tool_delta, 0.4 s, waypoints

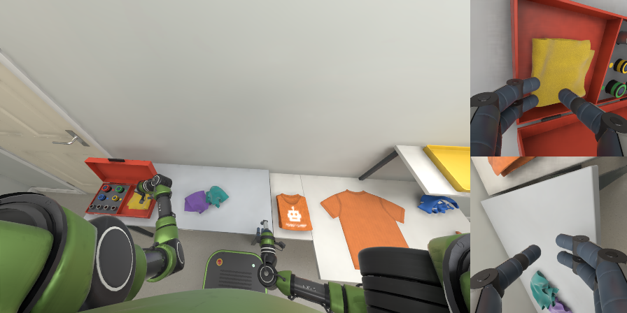R 136 861 182, -2 76 65, -21 63 -75, 18, tips 0 -18 145, 12 17 147, -12 17 147. L -516 867 357, -42 91 3, -91 -42 6, 22, tips 0 20 145, 12 -18 147, -12 -19 147. Base. Camera 951, 0 81 59, 100 0 0

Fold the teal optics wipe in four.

R500500500500500500501t500499501i500500500m500500500 L508505460520500500499t500500500i500500500m500500500 B500500500
